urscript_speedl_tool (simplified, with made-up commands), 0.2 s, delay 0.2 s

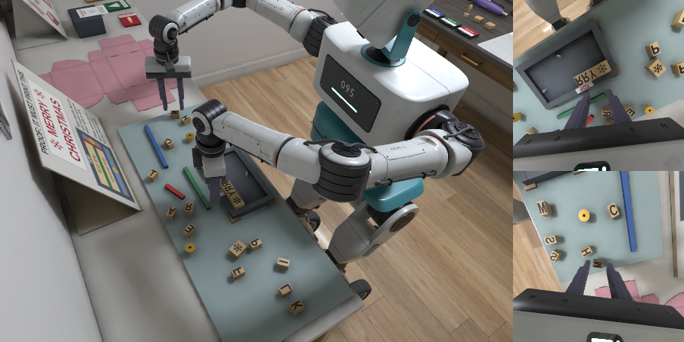R -217 761 925, 0 100 0, -99 0 -12, 40. L -62 761 580, 0 100 0, 20 0 -98, 40. Base. Camera 1626, 5 75 65, 100 -7 0

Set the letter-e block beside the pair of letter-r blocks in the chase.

right: speedl(in_tool([0.000, 0.000, 0.000, 0.00, 0.00, 0.00]), a=5)
right: rq_move(175)
left: speedl(in_tool([-0.081, 0.038, -0.001, 0.00, 0.01, -1.92]), a=5)
left: rq_move(175)
set_base([0.000, 0.000, 0.00])
